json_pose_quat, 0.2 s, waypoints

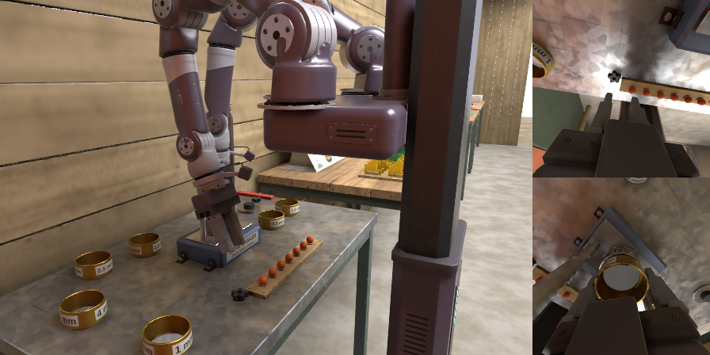R 380 -3 884, 0 -1 -100, 81 -59 0, 82. L 225 160 873, -38 0 -93, -1 -100 0, 32. Base. Camera -226 785 1210, 49 -84 -24, -87 -50 -2
{"right": {"position": [0.380, -0.003, 0.884], "rotation": [0.004, 0.891, 0.454, -0.004], "gripper": 0.082}, "left": {"position": [0.225, 0.160, 0.873], "rotation": [0.000, -0.981, 0.006, 0.191], "gripper": 0.032}, "base": [0.000, 0.000, 0.000]}

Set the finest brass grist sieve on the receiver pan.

{"right": {"position": [0.379, -0.003, 0.880], "rotation": [0.002, 0.890, 0.457, -0.004], "gripper": 0.070}}
